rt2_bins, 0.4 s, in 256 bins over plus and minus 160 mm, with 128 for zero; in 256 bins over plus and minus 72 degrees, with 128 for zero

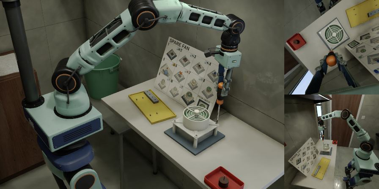R 574 -287 258, -1 1 -100, 32 95 1, 29. Base. Camera -381 -992 955, 51 67 -54, 80 -61 0

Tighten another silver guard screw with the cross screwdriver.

0 128 129 129 128 128 218 252 128 128 128
